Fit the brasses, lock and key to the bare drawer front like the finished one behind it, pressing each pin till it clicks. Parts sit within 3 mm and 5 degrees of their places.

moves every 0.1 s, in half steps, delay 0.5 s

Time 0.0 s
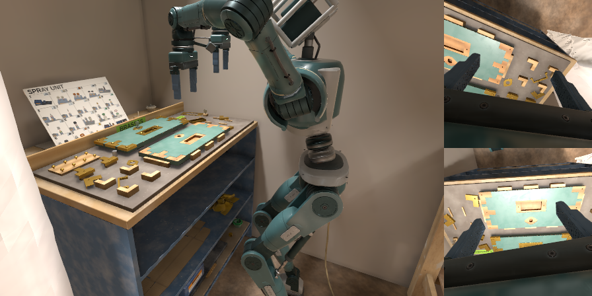C523 R499532519500600499470499405110e543490579 L472544458500600500470500404110e513490395

hold
B500500503
B501500510
B501499521
B502499532
B502498543
B503498552
B503498560
B504498566
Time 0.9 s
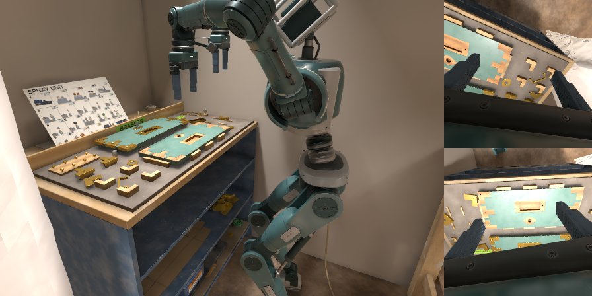C523 R499532518500600499472499404110e542490579 L473544457500600500472500404110e514490395

B504497572
B505497576
B505497579
B505498581
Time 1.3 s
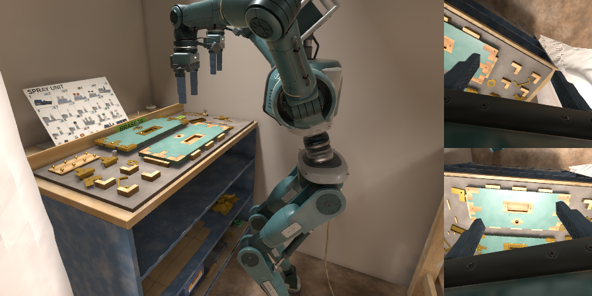C523 R494532507500600499485499401110e530490574 L477544443500600500485500401110e525490388

B504498581
B504497580
B504497577
B504497572
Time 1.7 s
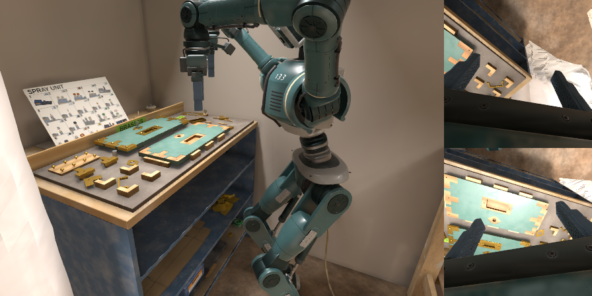C523 R490532487500600499510499400110e506490559 L489544421500600501510501401110e551491379

B504498565
B504498558
B503498551
B502498542
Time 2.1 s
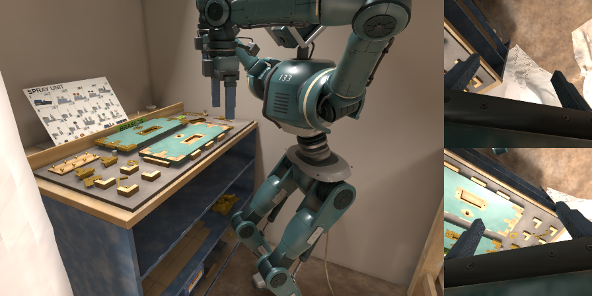C523 R491532469500600500530500405110e493490546 L503544404500600501531501405110e570491376

B502499532
B501500521
B501500510
hold
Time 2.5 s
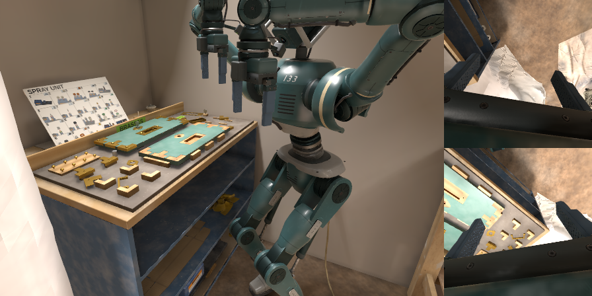C523 R494532452500600500549500413110e480490525 L520544391500600501550501413110e594491378

hold
hold
hold
hold
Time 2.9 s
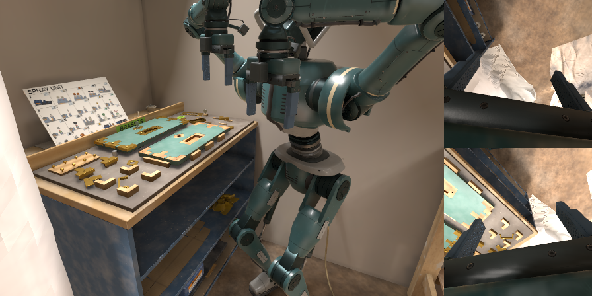C523 R497532447500600499555500417110e478490519 L527544388500600501555501417110e601491380

E489500
E463500
E429500
E396500
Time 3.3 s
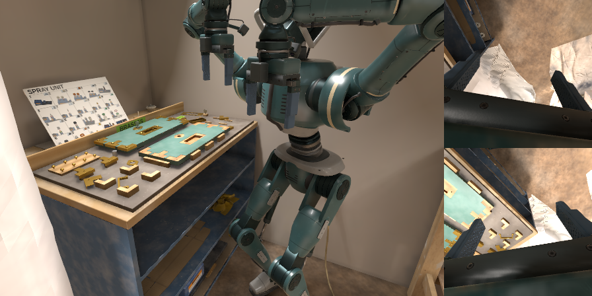C523 R497532447500600499555499417110e477490519 L526544388500600500555500417110e601490380

E374500
E367500
E377500
E402500
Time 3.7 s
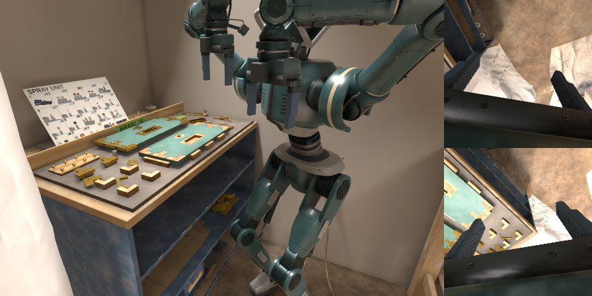C523 R497532447500600499555499417110e477490519 L526544388500600500555500417110e601490380

E438500
hold
hold
hold
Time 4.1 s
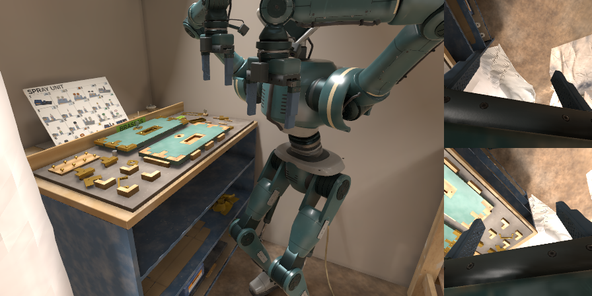C523 R497532447500600499555499417110e477490519 L526544388500600500555500417110e601490380

hold
hold
hold
R478522508500498500462
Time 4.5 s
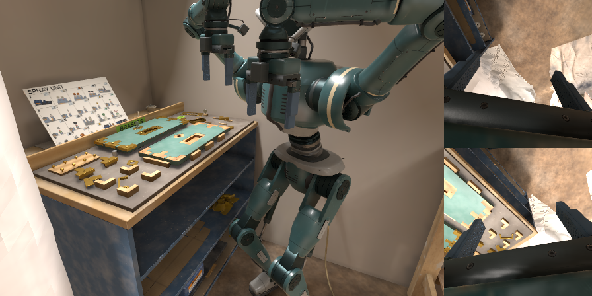C523 R497532447500600499555499417110e477490519 L526544388500600500555500417110e601490380

R454544515
R434564523500496500500
R422574525500496500500
R419576528500494500500e463544539
R417576529500494500500e469542537
R417576529500494500500e470546535
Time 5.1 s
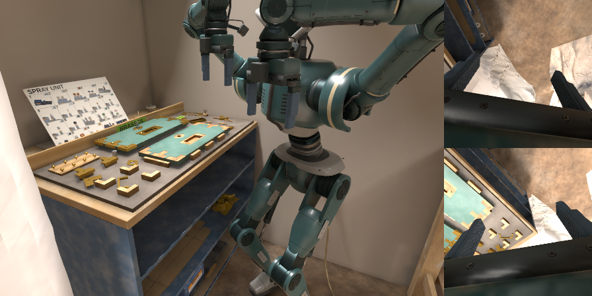C523 R495534448500600499556500417109e476491519 L527544388500600500555501417110e601490380

R414576528500494500500e473548531
R412574529500494500500
R412570529501494502500
R412570529501494502500
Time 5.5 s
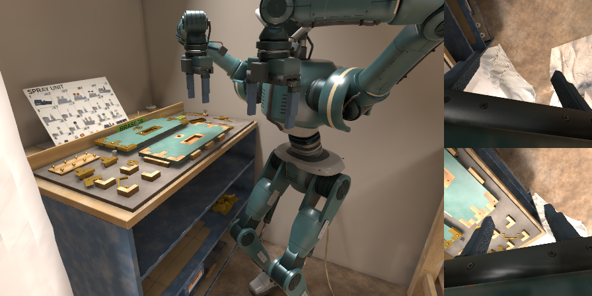C523 R479549453500600499558499419073e468501527 L526544388500600500555501417110e601490380

R413570530500494500500
R411568529500494500500
R409566530501494502500e489536511
R407562531501494502500e491532504
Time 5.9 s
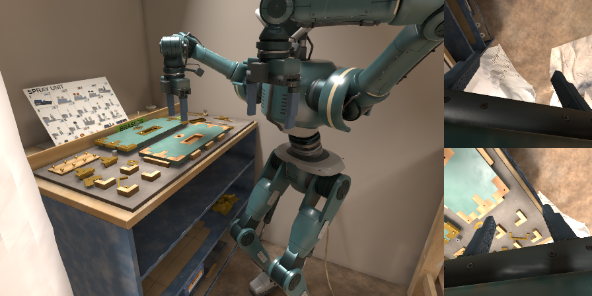C523 R461565459501600500562499421072e462511534 L526544388500600500555501417110e601491380

R405560531500494500500e491534499
R405558531498494501500e491534493
R412558529
R442556517501498502500
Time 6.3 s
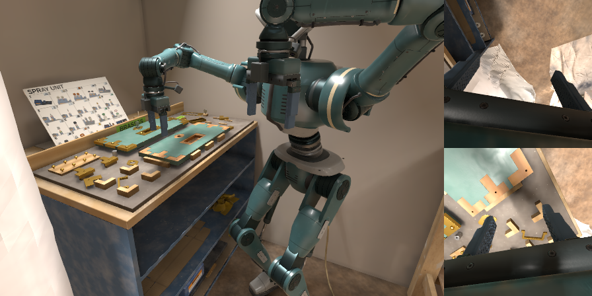C523 R442580465501600500565499424072e458521538 L526544388500600500555501417110e601491380

R477552507501498502500
R496532500
hold
hold
